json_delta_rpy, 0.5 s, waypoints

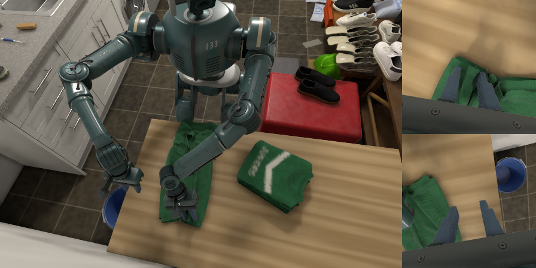R 590 -150 954, 15 0 -99, 1 -100 0, 36. L 632 52 848, 38 29 -88, 14 -96 -26, 27. Base. Camera 759 190 1738, -46 -16 -87, -19 98 -8

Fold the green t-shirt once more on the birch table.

{"right": {"position": {"x": 0.1, "y": 0.9, "z": 0.1}, "rotation": {"roll": 0.5, "pitch": 0.2, "yaw": -0.5}}, "left": {"position": {"x": -4.7, "y": -7.4, "z": 33.6}, "rotation": {"roll": -0.5, "pitch": -0.2, "yaw": 0.0}}, "base": {"forward": -0.4, "left": 0.0, "turn_left": 0.0}}
